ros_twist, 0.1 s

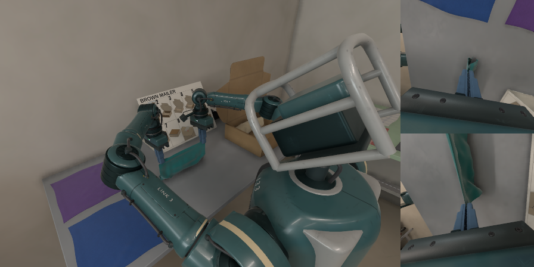R 534 -133 113, -12 3 -99, 99 -2 -12, 2. L 542 90 114, -12 -4 -99, 99 -1 -12, 2. Base. Camera -52 391 624, 65 -56 -52, -66 -75 -2

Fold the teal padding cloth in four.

right_twist: {linear: {x: -0.064, y: 0.001, z: -0.074}, angular: {x: 0.01, y: 0.31, z: 0.04}}
right_gripper: {position: 0.002}
left_twist: {linear: {x: -0.066, y: 0.002, z: -0.070}, angular: {x: 0.00, y: 0.32, z: 0.00}}
left_gripper: {position: 0.002}
cmd_vel: {linear: {x: 0.000, y: 0.000}, angular: {z: 0.00}}
